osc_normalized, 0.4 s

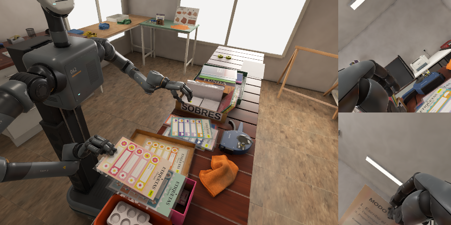R 387 -271 1114, 99 -13 -10, 10 -1 100, 0, tips 17 43 123, 24 55 125, 6 54 124, -13 41 58. L 576 193 1083, 64 -9 -76, -75 11 -65, 30, tips 17 -23 124, 26 -70 125, 6 -70 125, -13 -40 67. Base. Camera 685 -645 1662, -18 76 -63, 96 27 4

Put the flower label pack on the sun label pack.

[0.114, 0.415, 0.053, 0.005, 0.008, 0.060, 1.00, 0.000, 0.000, 0.000, 0.000, -0.011, -0.003, 0.000, 0.000, 0.000, -0.001, 0.006, -0.005, 0.000, 0.000, 0.000, 0.000, 0.000, 0.000, 0.37, 0.000, 0.000, 0.000, 0.000, 0.000, 0.000, 0.000, 0.000, 0.000, 0.000, 0.000, 0.000, 0.000, 0.000, 0.000]
